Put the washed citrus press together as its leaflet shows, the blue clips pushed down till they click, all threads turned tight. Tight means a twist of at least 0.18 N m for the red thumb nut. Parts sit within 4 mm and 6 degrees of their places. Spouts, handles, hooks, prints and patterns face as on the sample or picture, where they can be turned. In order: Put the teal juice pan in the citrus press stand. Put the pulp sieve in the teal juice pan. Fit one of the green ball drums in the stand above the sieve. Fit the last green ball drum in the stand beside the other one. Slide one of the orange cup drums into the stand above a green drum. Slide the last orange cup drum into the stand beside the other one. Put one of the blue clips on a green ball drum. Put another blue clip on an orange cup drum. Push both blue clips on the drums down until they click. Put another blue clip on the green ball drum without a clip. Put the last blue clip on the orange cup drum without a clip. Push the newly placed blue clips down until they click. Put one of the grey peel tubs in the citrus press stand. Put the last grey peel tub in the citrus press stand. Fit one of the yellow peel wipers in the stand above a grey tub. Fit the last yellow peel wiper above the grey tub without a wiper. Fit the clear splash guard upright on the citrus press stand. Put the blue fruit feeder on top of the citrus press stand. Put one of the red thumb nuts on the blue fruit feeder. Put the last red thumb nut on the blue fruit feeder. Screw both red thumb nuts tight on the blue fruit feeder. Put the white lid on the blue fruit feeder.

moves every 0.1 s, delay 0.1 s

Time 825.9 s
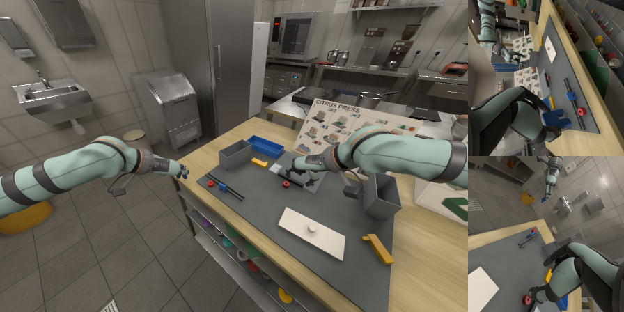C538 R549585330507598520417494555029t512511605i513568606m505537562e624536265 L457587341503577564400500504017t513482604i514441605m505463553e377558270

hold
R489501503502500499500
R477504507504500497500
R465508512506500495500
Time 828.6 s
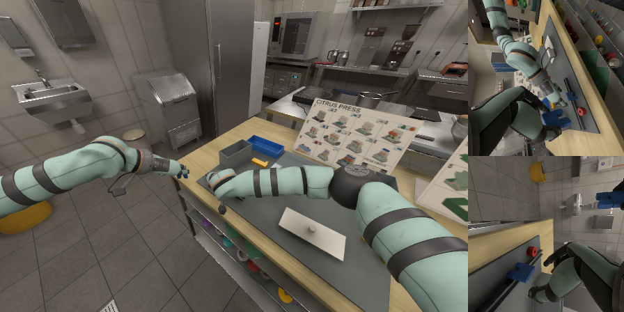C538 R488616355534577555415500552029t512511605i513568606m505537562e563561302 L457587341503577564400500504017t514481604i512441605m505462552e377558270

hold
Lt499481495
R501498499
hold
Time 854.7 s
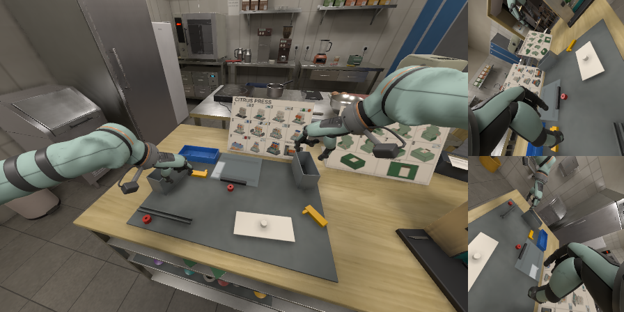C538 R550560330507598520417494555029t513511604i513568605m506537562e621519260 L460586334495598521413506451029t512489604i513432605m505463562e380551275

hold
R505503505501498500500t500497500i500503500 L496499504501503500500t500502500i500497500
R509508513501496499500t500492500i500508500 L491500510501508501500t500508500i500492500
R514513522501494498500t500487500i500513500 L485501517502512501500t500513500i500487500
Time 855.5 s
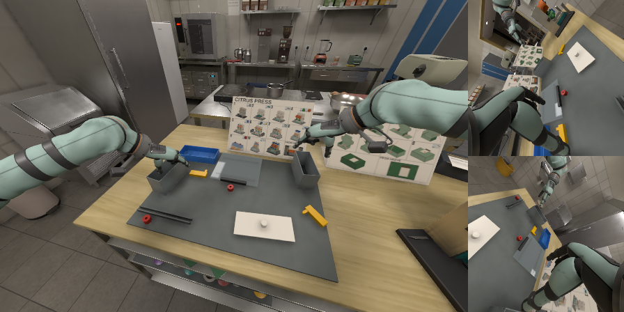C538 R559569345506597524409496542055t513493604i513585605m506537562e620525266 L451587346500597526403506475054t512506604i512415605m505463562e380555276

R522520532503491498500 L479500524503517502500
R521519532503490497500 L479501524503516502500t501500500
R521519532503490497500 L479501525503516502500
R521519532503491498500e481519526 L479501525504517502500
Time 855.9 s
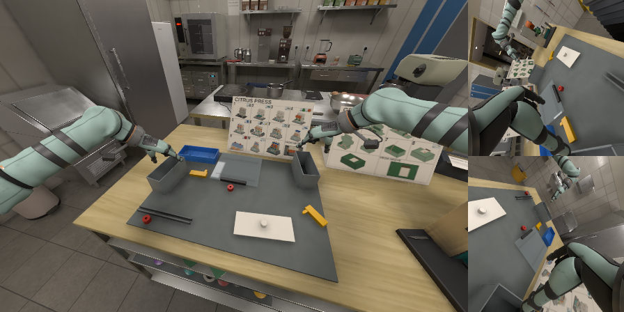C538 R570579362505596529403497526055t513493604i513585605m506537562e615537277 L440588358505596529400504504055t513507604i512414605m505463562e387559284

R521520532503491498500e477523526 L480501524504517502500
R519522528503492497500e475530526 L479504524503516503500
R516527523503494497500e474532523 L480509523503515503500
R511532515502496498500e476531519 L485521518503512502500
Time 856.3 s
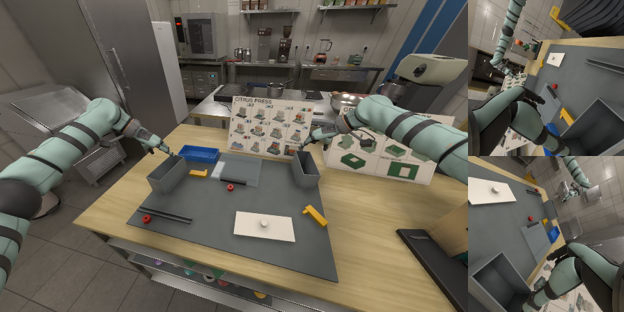C538 R578589374504595532401499514055t513493604i513585605m506537562e608545285 L432590368511594531404502527055t513507604i512414605m505463562e396559291

R506533508501497499500e479527512 L490530511502508502500
R503527502 L494529504501504502500
R500518499501500499500 L498522500
R499509498 L500511498
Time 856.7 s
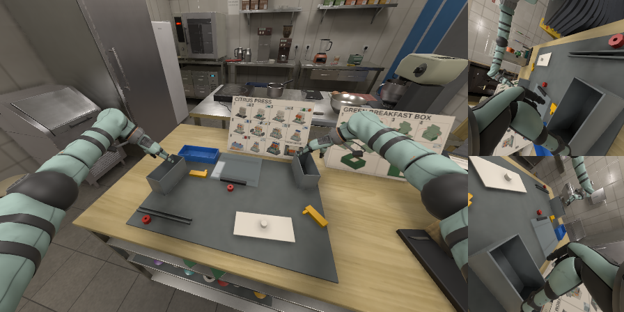C538 R581602377503594533401500511055t513493604i513585605m506537562e601556290 L428602373513594532407501538055t513507604i512414605m505463562e408560298

L500502497
hold
hold
hold
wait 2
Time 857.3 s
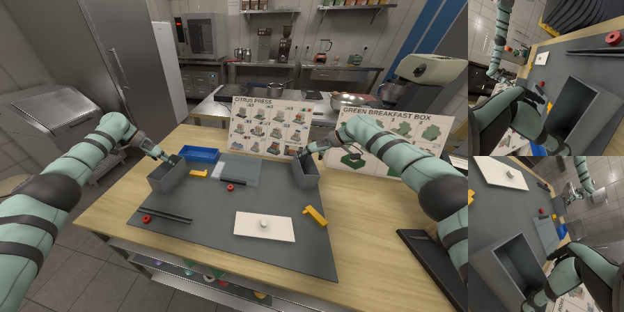C538 R580604378504594534401500511055t513493604i513585605m506537562e600558290 L428604373512594532407500537055t513507604i512414605m505463562e408562298

hold
hold
R499498497 L501498496
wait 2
R500498498
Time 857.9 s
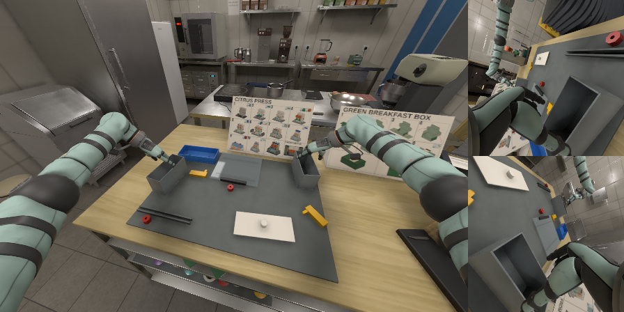C538 R580604378504594534401500511055t513493604i513585605m506537562e601558290 L428604373512594532407500537055t513507604i512414605m505463562e407562298

hold
R500499498
R499504498 L501503496
R499509498 L503509495
R500512498 L502513496
R500513498 L501514497
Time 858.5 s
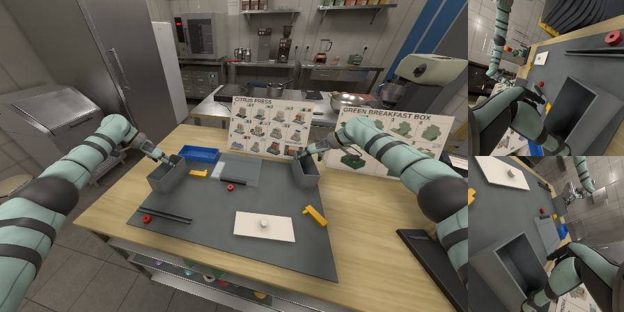C538 R580606378504594534401500511055t513493604i513585605m506537562e600559290 L429606372512594532407500537055t513507604i512414605m505463562e407564297

R499512498 L501512498
R500510498 L501510498
R500505497 L501505497
hold
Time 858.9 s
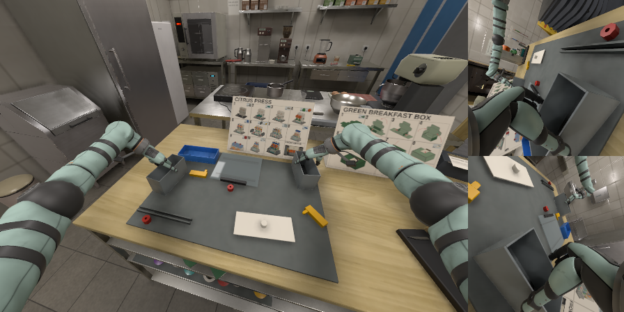C538 R580612378504594534401500511055t513493604i513585605m506537562e599562290 L429612372513594532407500537055t513507604i512414605m505463562e408567297

hold
R500498498
L500499498
hold
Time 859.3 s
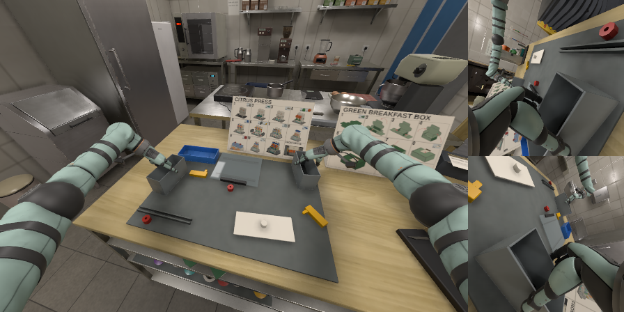C538 R580613377504594534401500511055t513493604i513585605m506537562e599562290 L429613372512594532407500537055t513507604i512414605m505463562e408567297

hold
Rt500503500i500498500 Lt500496500i500505500
Rt500505500i500496500 Lt500494500i500507500
Rt500505500i500499500 Li500506500
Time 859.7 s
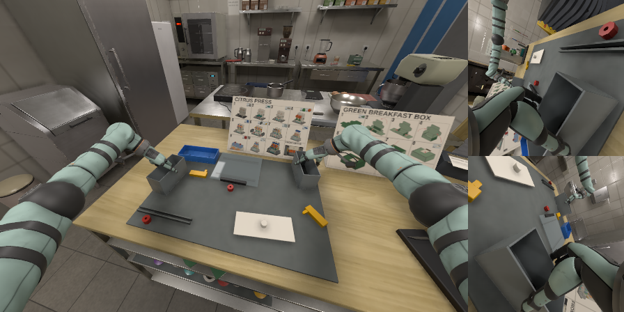C538 R580613378504594534401500511051t513496605i513582606m506537562e599562290 L429613372512594532407500537049t513503605i513419605m505463562e408567297

Rt500501500i500503499 Lt500495500i500506500
Rt500506501i500498500m500500499 Lt500495500i500507500
Rt500512502i500490502m500500497 Lt500498500i500503500
Rt500517502i500485502 Lt500492501i501508501m500500499
Ri501487502m500500497 Lt500485501i501514501m500500497
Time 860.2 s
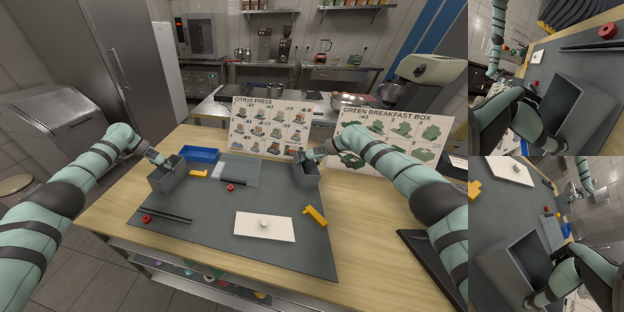C538 R580613378504594534401500511048t513498605i512580606m506537561e599562290 L429613372512594532407500537045t513501604i512423605m505463562e408567297

R500497498t501516501i501488501m500500497 L501497498t500481500i501518500
R500490498i501488501 L501491498m500500497
R500479498m500500497 L501484498m500500497
R500464498 L500474497
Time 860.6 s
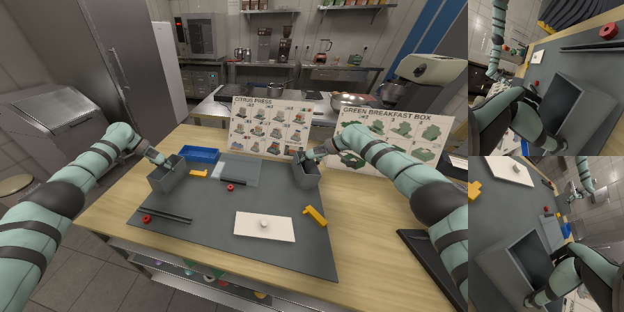C538 R580611377504594534401500511045t513500605i513577607m506537558e600561290 L429612372512594532407500537043t513499604i513424605m505463559e408566297

R499452497 L501465495m500500497
R499447496m500500498e500473502 L503461489500499500500
R498447494e500472501 L507464481500498500500
R494455483 L510473471500496499500t501482500m500500498
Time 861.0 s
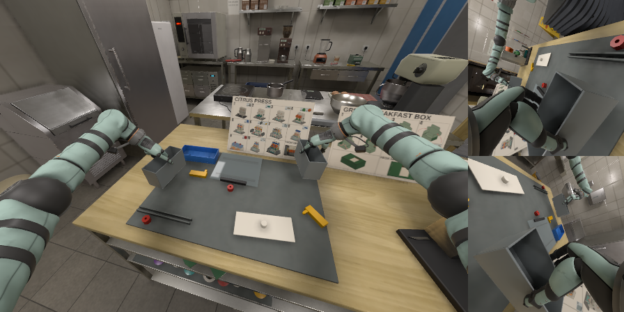C538 R580593377504594534401500511044t513500605i513577607m506537555e602552289 L430599371512594532407499536043t513499604i513424605m505463556e403562295

R489467468500499500500m500501498 L513482463500494499500e465499472
R485483456 L516487459500494499500
R484495450500498501500 L517489458500494499500m500499498
R483500449 L516490459499493499500
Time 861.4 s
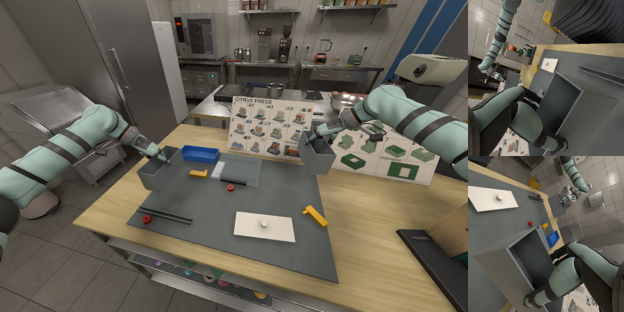C538 R575579363504594535401501510045t513500605i513577607m506538553e617544276 L436590354509594534404499528043t513499604i513424605m505463554e385560280

R482501449499498501500e522492470 L516491460499493499500
R482501449499498501500e518489471 L516491460499494499500
R482501449499498501500 L515490459499494499500
R481500448499498501500 L515490459500494499500
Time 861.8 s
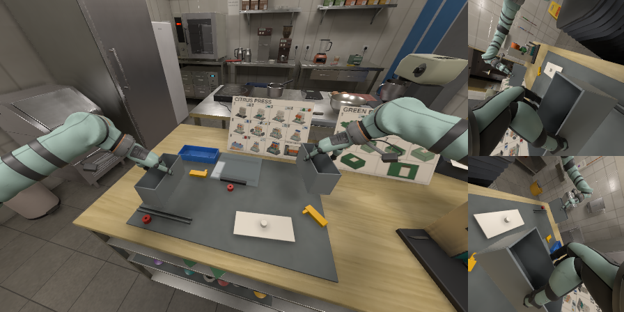C538 R568580344503594535400501508045t513500605i513577607m506538552e624541265 L442587339506594534402499519043t513499604i513424605m505462552e378557272

R482501448499498500500 L516490460500494499500
R482501449499498500500 L516490461499494499500
R483501452499498501500 L514491464499494499500
R486501461499498501500 L511493472500495500500
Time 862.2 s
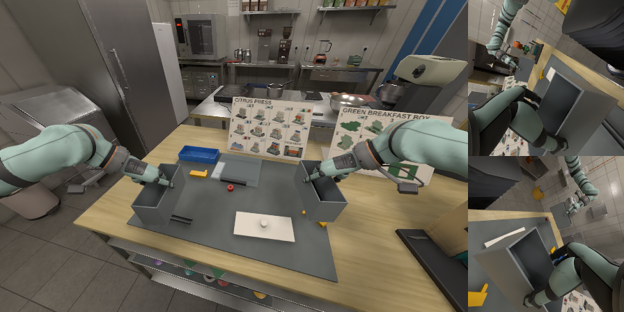C538 R559581320503594535400501506045t513500605i513577607m506538552e630535250 L449583321502594534400500508043t513499604i513424605m505462552e372549260

R490500472 L508494481500497500500
R495500486 L504496490
R498499496500499500500
hold
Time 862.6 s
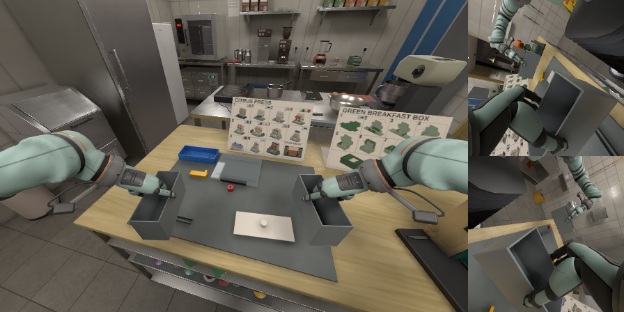C538 R556582310502594534400500504045t513500605i513577607m506538552e631534247 L452582314501594535400499504043t513499604i513424605m505462552e371546259

hold
R500498498
hold
hold
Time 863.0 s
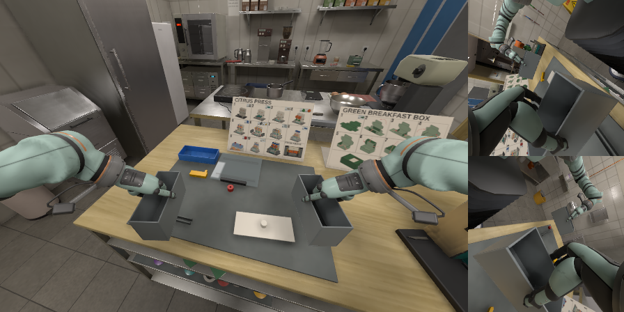C538 R555582310501594534400500504045t513500605i513577607m506538552e631534247 L452582314501594534400500504043t513499604i513424605m505462552e371546258

hold
hold
hold
R500499500 L500499499
L499499500
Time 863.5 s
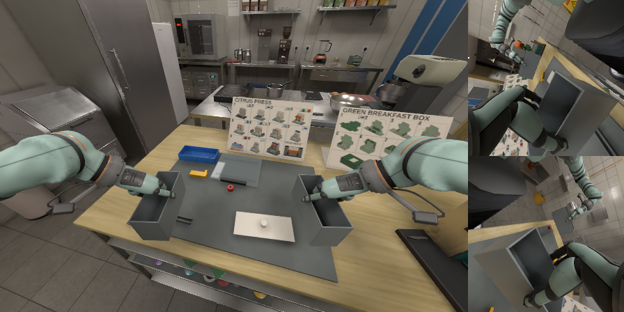C538 R555582310501594534400500504045t513500605i513577607m506538552e631534247 L452582314501594534400500504043t513499604i513424605m505462552e371546258

hold
hold
hold
B499499500
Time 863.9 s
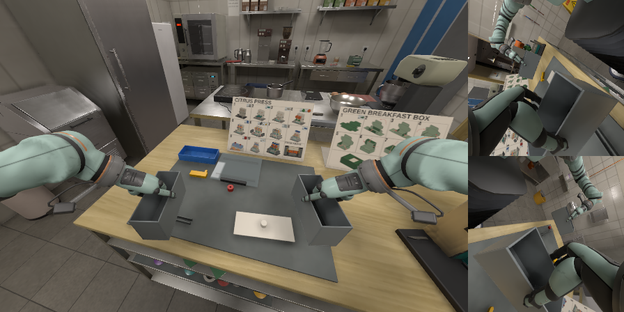C538 R555582310501594534400500504045t513500605i513577607m506538552e631534247 L452582314501594534400500504043t513499604i513424605m505462552e371546258

B494494500
B488488500
B482481500
B477475500
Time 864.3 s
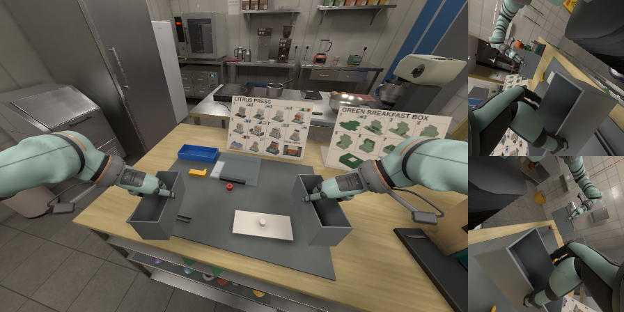C538 R556582310502594534400501504045t513500605i513577607m506538552e632534245 L452582314502594534400500504043t513499604i513424605m505462552e372546257

B471470500
B466465500
B463461500
B459457500
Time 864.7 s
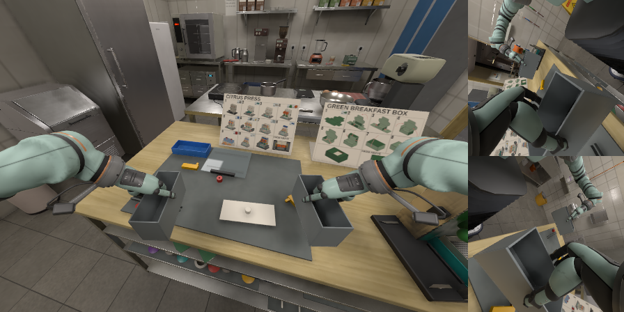C538 R556582310501594534400500504045t513500605i513577607m506538552e631534246 L452582314501594534400500504043t513499604i513424605m505462552e371546258

B456454500
Rt502515501i500489501 B454452500
R502498498 B453450499
B453450499
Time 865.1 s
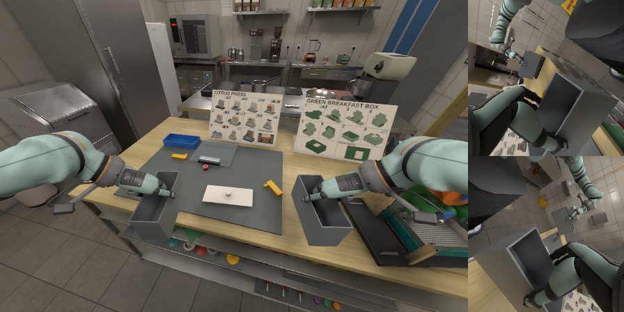C538 R555582310502594534400500504045t513500605i513577607m506538552e631534247 L452582314501594534400500504043t513499604i513424605m505462552e371546258

L501498499 B453451500
B454452500
B456454500
B459457500
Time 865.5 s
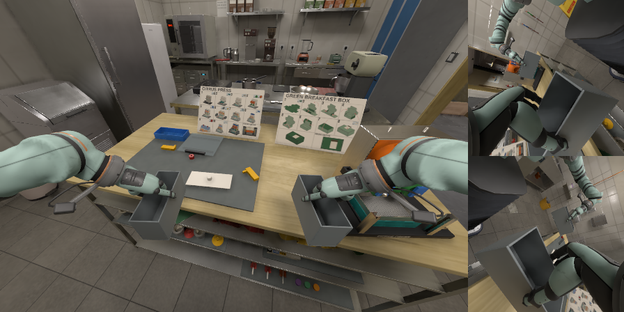C538 R555582310501594534400500504045t514500605i513577607m506538552e631534247 L452582314501594534400500504043t513499604i513424605m505462552e371546259

Rt499515500 B463461500
B467465500
B472470500
B477476500
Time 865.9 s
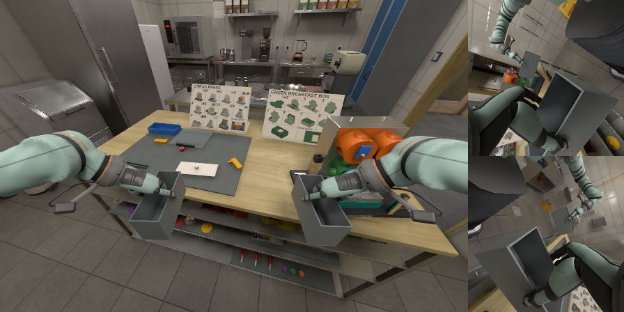C538 R555582311501594534400500504045t514501605i513578607m506538552e630534248 L452582315501594534400500504043t513499604i513424605m505462552e370547260

B482482500
B488488500
B495494500
B499496500
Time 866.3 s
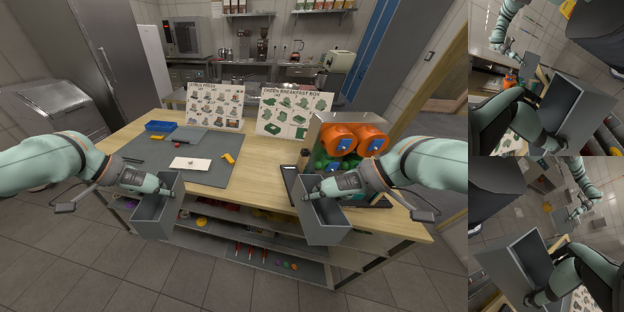C538 R555582311501594534400500504045t513501605i513578607m506538552e630534249 L452582315501594534400500504043t513499604i513424605m505462552e370547260

B501490500
B501480500
B501470500
B501461500
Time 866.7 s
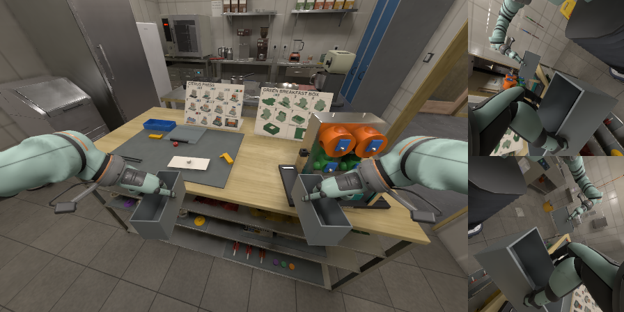C538 R556582310502594534400501504045t513501605i513578607m506538552e633534247 L453582314502594534400501504043t513499604i513424605m505462552e374546258

B501453500
B501447500
B502442500
B502437500
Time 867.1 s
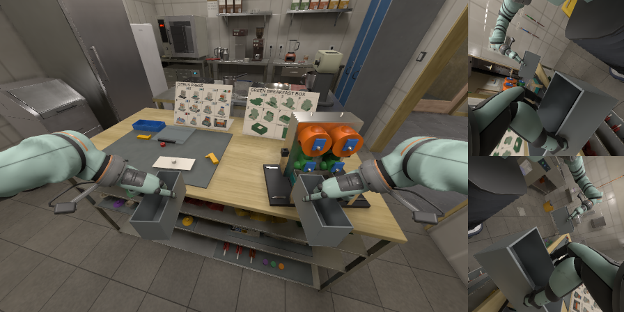C538 R556582310501594534400500504045t513501605i513578607m506538552e631534247 L452582314501594534400500504043t513499604i513424605m505462552e371546259

B502434500
B502433500
B502432500
B501433500
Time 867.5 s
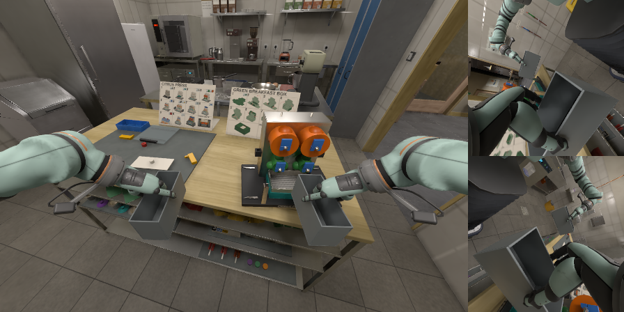C538 R556582310501594534400500504045t513501605i513578607m506538552e631534247 L452582314501594534400500504043t513499604i513424605m505462552e371546258

B501437500
B502441500
B502446500
B501453500
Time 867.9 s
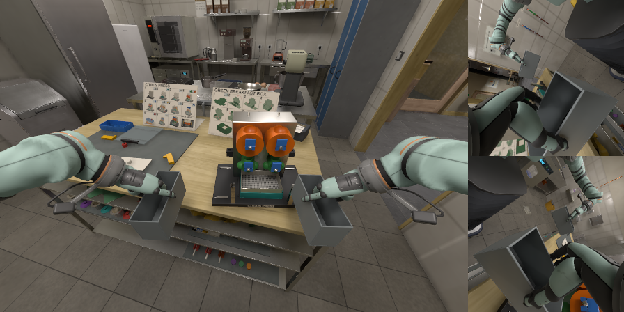C538 R555582310501594534400500504045t513501605i513578607m506538552e630534247 L452582314501594534400499504043t513499604i513424605m505462552e370546259

B501460500
B501468500
B501478500
B500488500
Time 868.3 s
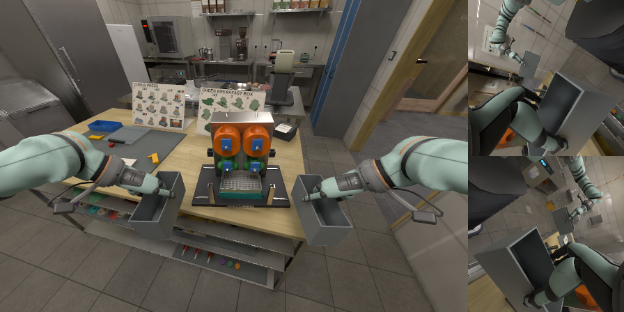C538 R555582310501594534400500504045t513501605i513578607m506538552e629534247 L451582314501594534400499504043t513499604i513424605m505462552e369546258

hold
hold
hold
hold
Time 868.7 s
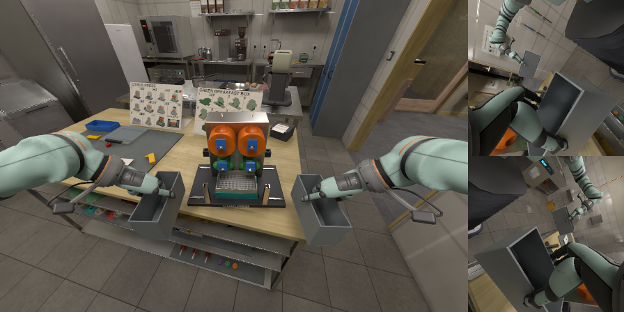C538 R555582310501594534400500503045t513501605i513578607m506538552e630534247 L452582314501594534400500504043t513499604i513424605m505462552e371546258

hold
R502503508 L502502507
R500507518501500500500 L501507518
R499511530501501499500 L499512530
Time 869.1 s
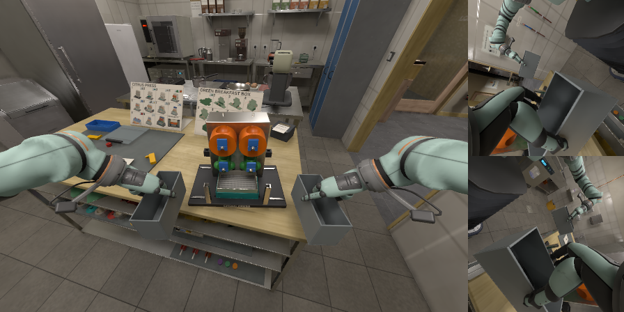C538 R555583312501594534400500503045t513501605i513578607m506538552e630535249 L452583316501594534400500504043t513499604i513424605m505462552e371548260

R498514538502501498500 L498515538501500500500
R499517541 L499516541
R500516542502501499500 L500516542501499500500
R502515542 L499515542
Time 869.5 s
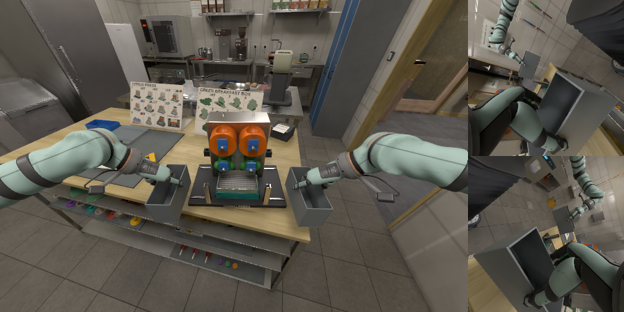C538 R555589328503593535400502504045t513501605i513578607m506538552e627543260 L452590331501594534400500504043t513499604i513424605m505462552e377557270

R504514543 L498514542
R504513543 L497513543
R505513543e479515527 L497512544
R505514541e477514526 L497514541
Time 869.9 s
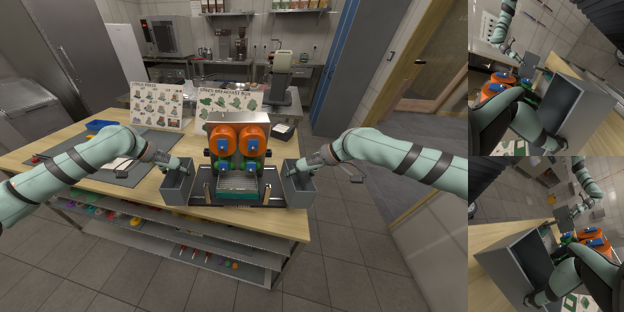C538 R557597347504593536400502505045t513501605i513578607m506538552e620551273 L451597351501594534400500504043t513499604i513424605m505462552e386565281

R504515537e476516524 L498516537
R503515526e480515518 L499514526
R502513515e486512511 L500512515
R501506506 L499506506
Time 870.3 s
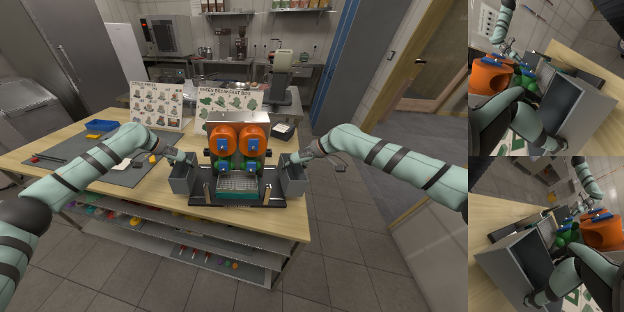C538 R559605364504593536400502505045t513501605i513578607m506538552e610558283 L451605367501594534400500504043t513499604i513424605m505462552e398570289

hold
hold
L500497499501500500500
L500498499
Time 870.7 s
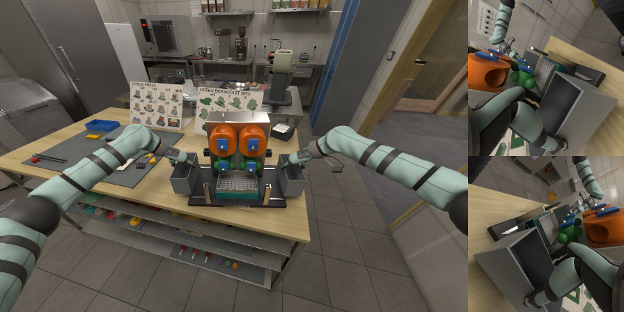C538 R559606365504593537400502505045t513501605i513578607m506538552e609559284 L450607368501594535400500503043t513499604i513424605m505462552e398571290

hold
hold
hold
hold
hold
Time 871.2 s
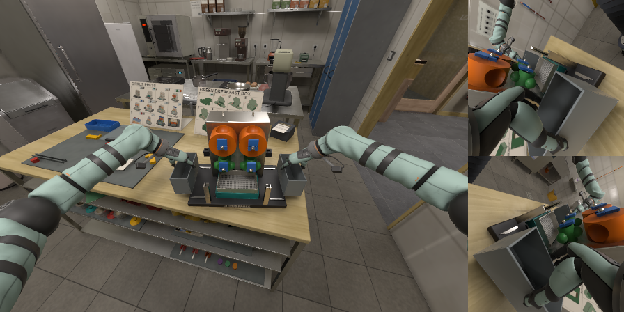C538 R559606365504593537400502505045t513501605i513578607m506538552e609559283 L450607369501594535400500504043t513499604i513424605m505462552e398571290

L500497498
R500497498
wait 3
R498503499 L502502499
R496507499 L504507499
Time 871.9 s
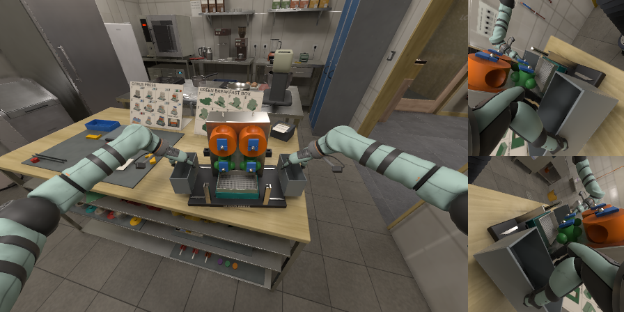C538 R559606365504593537400502505045t513501605i513578607m506538552e609559283 L450606368501594535400500504043t513499604i513424605m505462552e398571290

R493506499 L507507498
R489502499 L511503498
R484500498 L515500498
R481499498 L519498498
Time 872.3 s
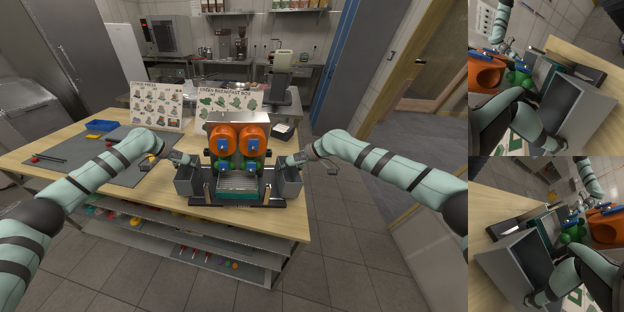C538 R556609365504593537400502505045t513501605i513578607m506538552e608560284 L454610368501594535400500504043t513499604i513424605m505462552e399572290

R478498499 L522498498
R477498499 L523498498
R483498499 L517499498
R489498499 L511499498
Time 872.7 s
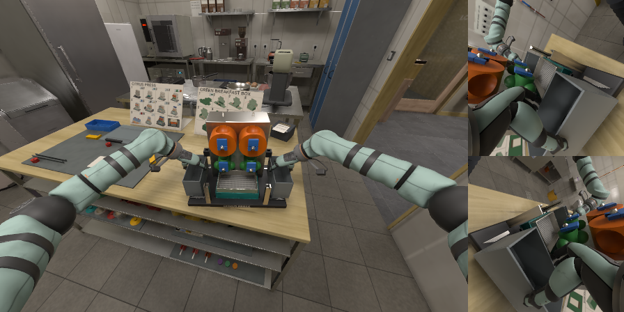C538 R546610365504593537400502505045t513501605i513578607m506538552e603561288 L464610368501594535400500504043t513499604i513424605m505462552e404573293

R495498498 L505498498
hold
hold
R500498499
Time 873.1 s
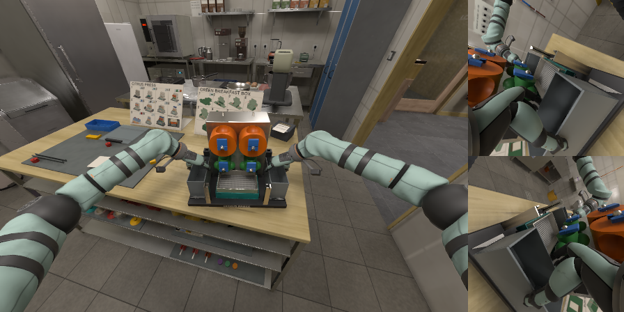C538 R544610365504593537400502505045t513501605i513578607m506538552e603561288 L466610368501594535400500504043t513499604i513424605m505462552e405573294

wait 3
R500498498t500507501i500494501 Lt500491500i500509500
Rt501500500i500499500 Lt501500500i500501500
Rt500499500i500501500 Lt500501500i500499500
Rt500499500i500501500 Lt500501500i500498500
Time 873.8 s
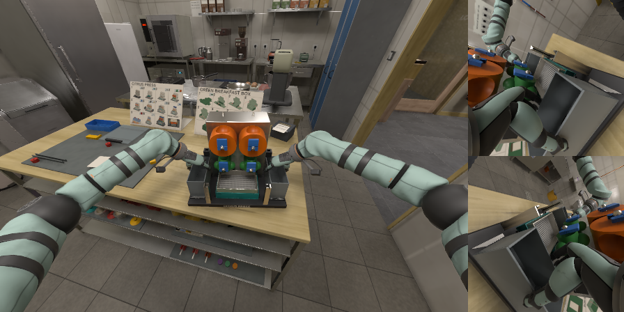C538 R544610365504593537400502505046t513499605i513578607m506538552e603561288 L466610368501594535400500504045t513500604i513424605m505462552e405573294

Rt500499500i500502500 Lt499502500i500498500
Lt499502500i500497500
Lt499506500i500493500m500501504
Lt500504500m500502506
Ri500499500 Lm500501507
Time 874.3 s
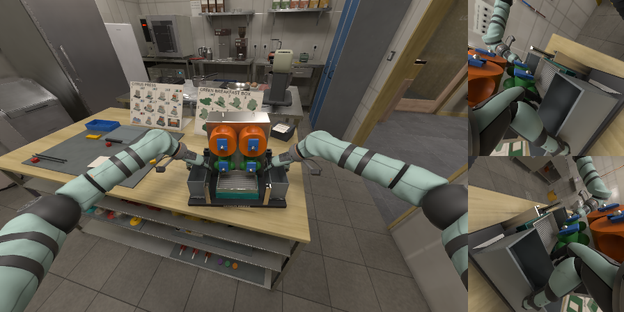C538 R544610366504593537400502505050t514497605i513582606m506538552e603561288 L466610368501594535400500504054t513506604i512416605m505463554e405573294

Lm500500505
R500493498i500499500 L500493498m500500504
R500483498t499500501 L500483497
R502476488499504501500i500499500e509484496 L499476488498496499500
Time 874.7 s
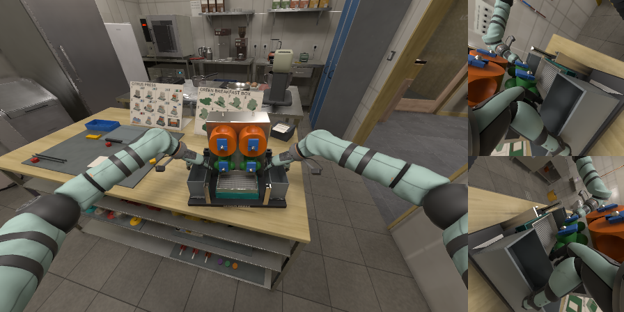C538 R544608365504593537400502505049t514497605i513580606m506538552e603560288 L466608368501594535400500504055t513507604i513415605m505464561e405573294

R505475471496509502500t500498500i500500501m500500502e522477485 L497475472495490498500
R507476458494513504500t500497500i500503500m500499505 L496476460494487498500
R507478453493516504500i500504499 L496478454493485498500
R507480452492516504500m500500505 L496480454492484497500
